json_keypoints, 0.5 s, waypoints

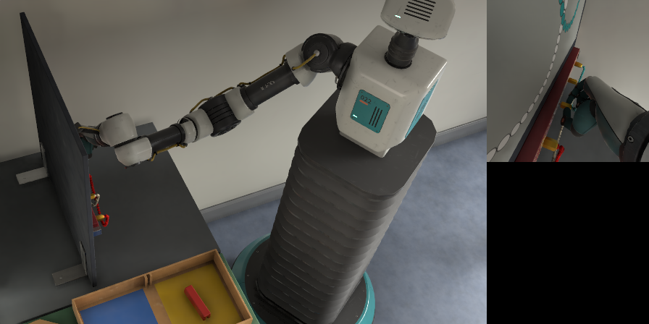R 502 -607 213, 39 -14 -91, -50 -86 -8, 2, tips 17 34 107, 18 57 109, 6 45 62, -10 43 56, -22 42 51. Base. Camera 1317 264 1681, -58 -27 -77, -56 82 13
{"arm": {"points": [455.3, -590.4, 322.2, 507.9, -597.7, 214.1, 496.9, -616.8, 212.3], "thumb": [16.8, 33.7, 107.1], "index": [18.3, 56.7, 108.6], "middle": [6.3, 44.9, 62.4], "ring": [-10.4, 42.6, 56.0], "little": [-21.9, 42.0, 50.6]}, "base": [0.0, 0.0, 0.000]}

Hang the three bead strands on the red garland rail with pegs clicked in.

{"arm": {"points": [461.0, -594.5, 322.8, 514.3, -603.0, 215.2, 504.3, -620.4, 213.5], "thumb": [21.4, 55.7, 93.8], "index": [23.9, 36.1, 93.5], "middle": [6.3, 44.7, 62.9], "ring": [-10.6, 42.6, 56.0], "little": [-21.4, 41.5, 51.3]}, "base": [-0.1, 0.0, 0.000]}
